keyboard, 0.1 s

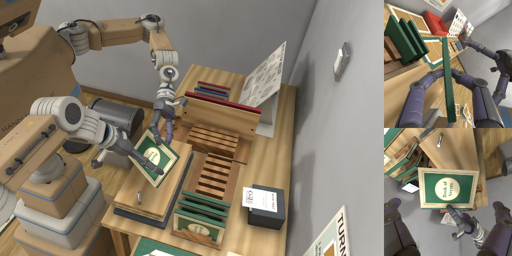R -105 639 551, 46 80 40, -67 2 74, 126, tips 0 -96 131, 0 94 133. L -54 655 605, -3 37 -93, -55 -78 -29, 6, tips 0 10 144, 0 -13 146. Base. Camera 914, 4 69 72, 100 -6 0

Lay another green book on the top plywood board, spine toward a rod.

R> d7 f11 w6 k1 e1 L> w1 x6
